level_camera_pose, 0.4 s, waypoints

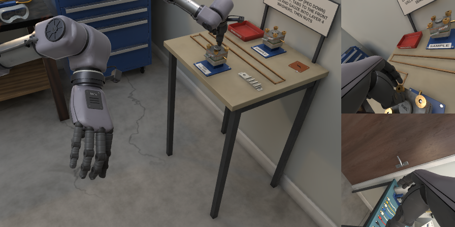R -158 505 438, -36 87 -35, 56 -10 -82, 96, tips 15 -12 123, 26 105 124, 5 106 125, -16 106 122, -40 102 103. L 233 691 1264, 1 100 0, -13 0 -99, 20, tips 15 -29 124, 22 -64 125, 5 -64 125, -11 -40 66, -27 -37 59. Base. Camera 797, 2 66 75, 100 -3 0
R460626359464587465556490418096t500500500i500500500m500500500r500500500l500500500 L558673566501600500487500401020t500500500i500500500m500500500r500500500l500500500 B500500500

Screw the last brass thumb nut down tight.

R460626360464587466556490418096 L558673566500600500572500431019
